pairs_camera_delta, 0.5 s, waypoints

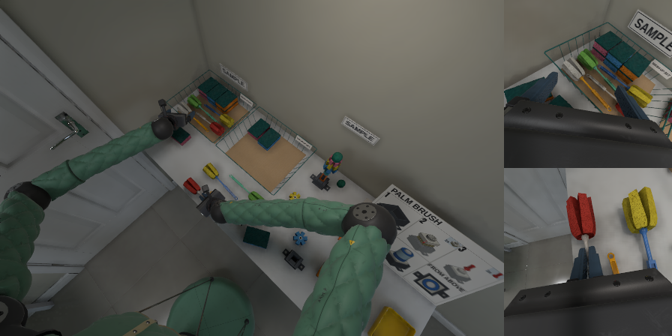R -220 129 1043, -52 -17 84, 67 -68 28, 6. L -338 -263 1103, 11 -51 85, 99 9 -7, 107. Base. Camera 1040, -3 -41 -91

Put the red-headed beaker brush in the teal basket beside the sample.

R: position x=-2 y=-14 z=-33 rotation rx=+0.0 ry=+0.0 rz=-0.1 grip=-6 | L: position x=+0 y=+0 z=+0 | base forward=+0 left=+0 turn_left=+0.0
